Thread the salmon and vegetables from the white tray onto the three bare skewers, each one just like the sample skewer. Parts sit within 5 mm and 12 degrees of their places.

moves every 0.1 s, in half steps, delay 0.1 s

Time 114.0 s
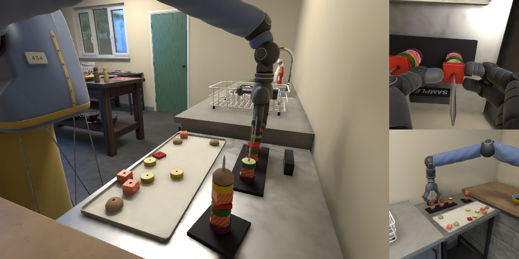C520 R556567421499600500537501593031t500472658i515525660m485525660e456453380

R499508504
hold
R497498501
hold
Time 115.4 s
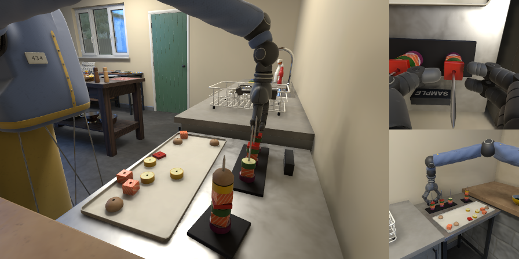C520 R554565421499600500540500592040t500467659i515530660m485530660e455452379

R412494515500514500500i500501500e477486428
R397504502502514501500e473490416
R392508493502514501500e469496413
R392510487501516503500e469506415
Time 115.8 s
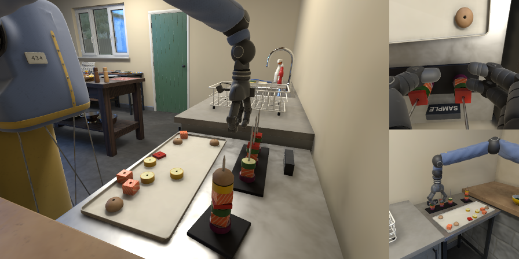C520 R535565423500600500549500587042t500467659i515531660m485531660e450447363

R395510486501516503500e470508423
R395512486501516503500e467510425
R395510486501514503500e466510428
R391512485501514503500e466508435
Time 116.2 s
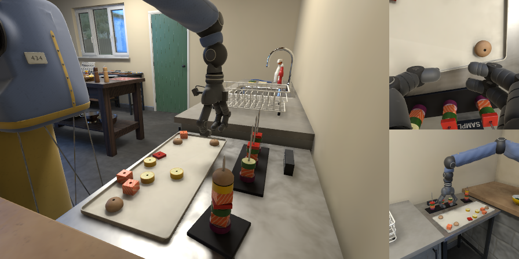C520 R513567419501600500559499581042t500467659i515531660m485531660e442447345

R393510485499516502500
R393510485499516502500
R395512486501516503500
R395512484501516503500e464514445
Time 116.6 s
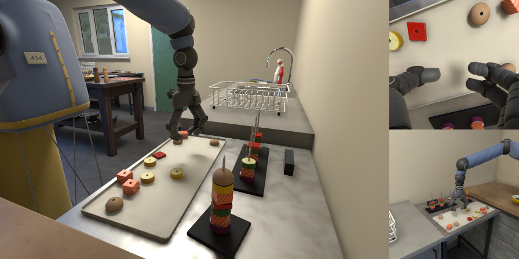C520 R487570415501600500569499572042t500467659i515531660m485531660e432449327

R402512484501514503500e466510452
R411512487499512502500e472512460
R439518493499510502500e484518473
R466520499499508502500
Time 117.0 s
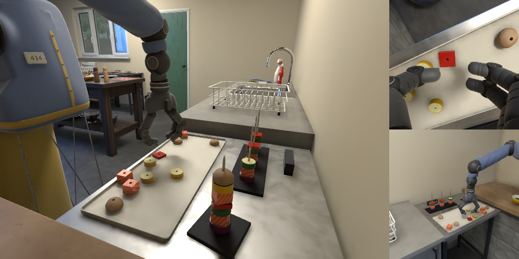C520 R470573412501600500575499566042t500467659i515531660m485531660e427450319

R487514500
hold
hold
hold
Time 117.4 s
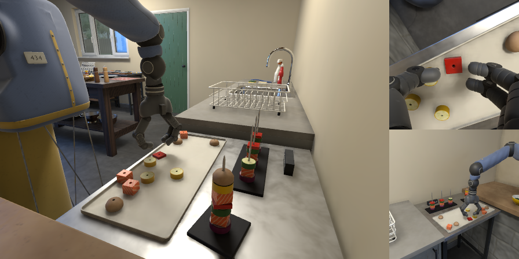C520 R467576411500600500577499564042t500467659i515531660m485531660e426452318

R499516502
R501532503
R501536503
R499528502500500500500
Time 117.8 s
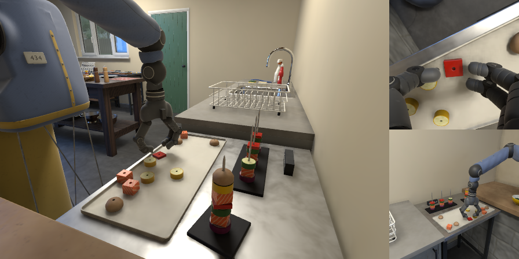C520 R468580411500600500577500564042t500467659i515531660m485531660e427455318

R497516503
R499504504
R504498508
R511498512
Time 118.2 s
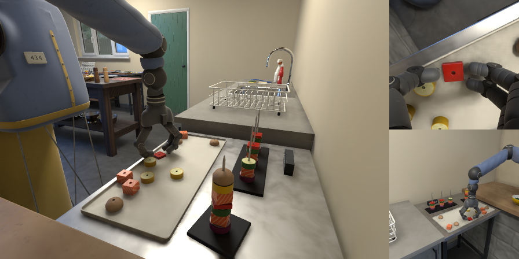C520 R468584412500600500577500564042t500467659i515531660m485531660e429458319

R514498514e509498512
R514498514
R512496513
R512496513
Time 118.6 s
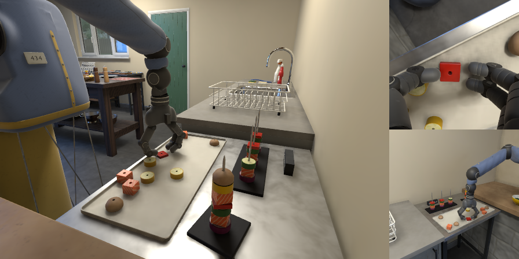C520 R471584414500600500577500564042t500467659i515531660m485531660e431457322

R512498513
R511498512
R505498510
R501494504
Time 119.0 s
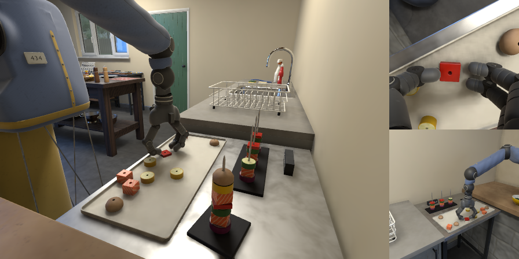C520 R474584416500600500577500564042t500467659i515531660m485531660e432458324

R494480498
R489466494
R492462497498500499500
R497466501496500499500
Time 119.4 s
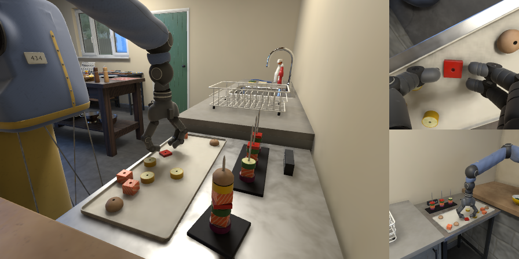C520 R472579415500600500577500564042t500467659i515531660m485531660e431456323

R499478504e500484506
R499490504e499492502
hold
hold
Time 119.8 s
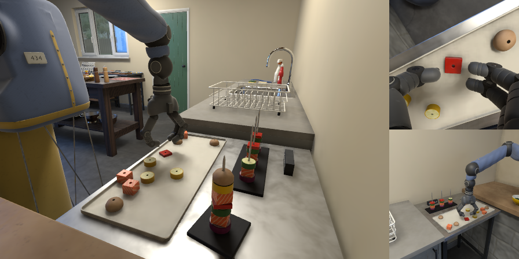C520 R473576415501600499577500564042t500467659i515531660m485531660e431452324

hold
hold
R499512502500504500500
R499526502500508500500
R499536502500508500500
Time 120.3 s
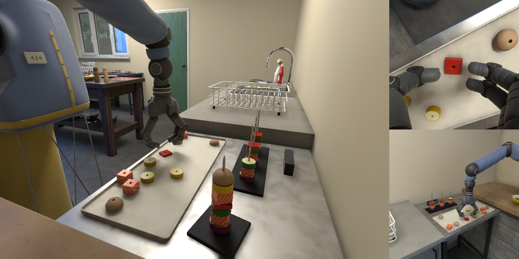C520 R472578415501600499578500563042t500467659i515531660m485531660e431453324

R499538502
R497532501499502497500
R497520501
R499508504e502508501
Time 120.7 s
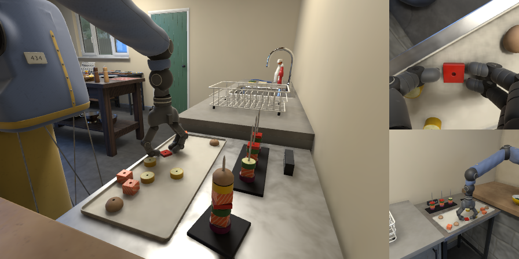C520 R473586415501600499580500560042t500467659i515531660m485531660e433459324

R499502504
hold
hold
Rt500506500i500496500m500495500
hold
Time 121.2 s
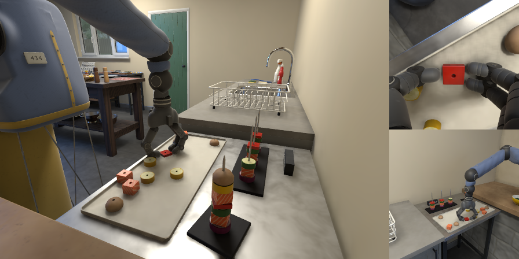C520 R473586415502600499580500560040t500468658i515530660m485530660e433459324

Ri500496500m500495500
Rt500500501i500496500m500499500
Rt500497500i500496501
Rt500499499i500500501m500499499
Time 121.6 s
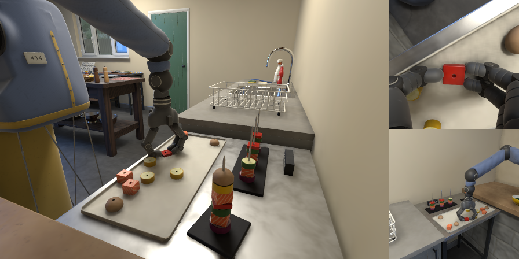C520 R473586415501600499580500560033t500471658i515526660m485527660e433459324

Rt500502499i500500499m500497499
Rt500504499
R497494501i500499500m500497500
R499484502i500498500
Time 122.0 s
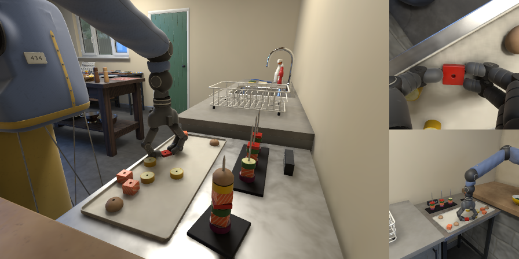C520 R472586415501600499580500560033t500471658i515526659m485526660e433459324

R499468502m500497499
R499452502500498500500t500503500i500497500m500496499e489468496
R510434495500492500500
R527418484499484502500t500504499
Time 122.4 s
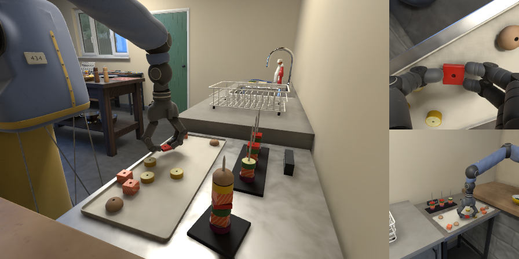C520 R473577414502600499578499562031t500471659i515525660m485525660e430452323

R549420471499480502500e475430498
R570434457501480503500e478424507
R582444448499480502500e485446507
R583452447500482500500e492472506
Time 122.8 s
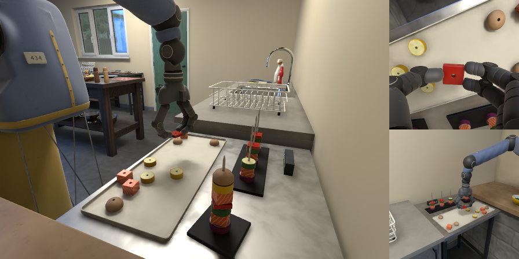C520 R485563407500600500569500572031t500472659i515525660m485525660e427441324

R583454447500482500500e495478507
R585452445498482499500e500478513
R585450447498482499500e506482519
R584450449498482499500e510482525
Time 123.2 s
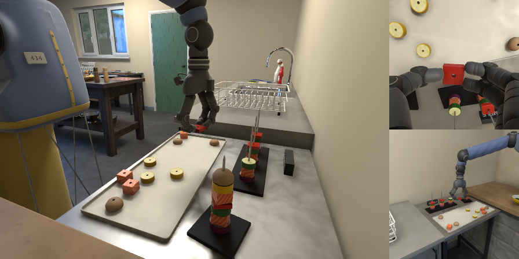C520 R506552394499600500557500582031t500472658i515525660m485525660e426433327

R584452449499480497500e513482530
R584454449499480497500e519484536
R582460448498482499500e525492543
R579470450498484499500e530500547
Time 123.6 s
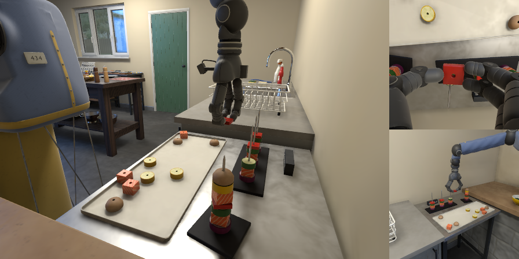C520 R523544384499600501546500589031t500472658i515525660m485525660e428430332

R566488458498486499500e530510540
R549498471498490499500e527514533
R527502484499494497500
R508500494
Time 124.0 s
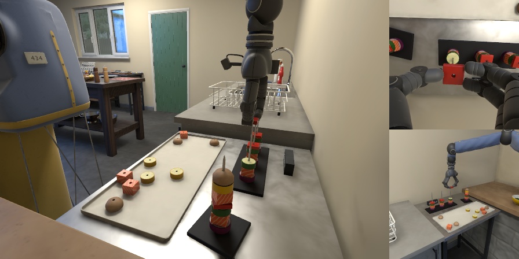C520 R537542375499600501537500593031t500472658i515525660m485525660e434430341

hold
R497498503498500499500
hold
R501502504
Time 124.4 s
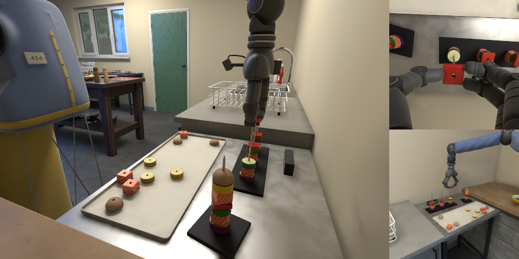C520 R537542375499600500537500593031t500472658i515525660m485525660e434430341

R499510502
R497520501
R497530501
R499542504
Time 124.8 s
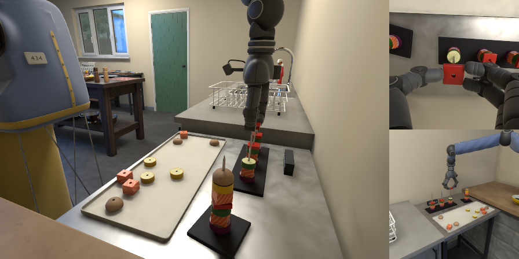C520 R537546375499600500537500593031t500472658i515525660m485525660e434432341

R499550504
R499556504
R497560503e515538499
R497554503e515534501
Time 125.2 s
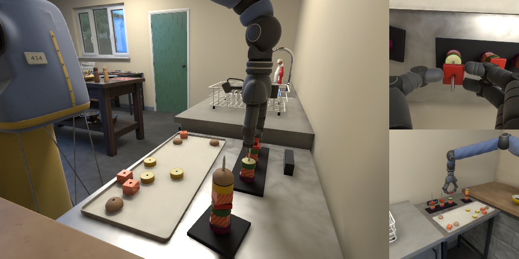C520 R537558375499600500537500593031t500472658i515525660m485525660e436439339

R499546504e512532502
R499534504
R497524503
R497514501
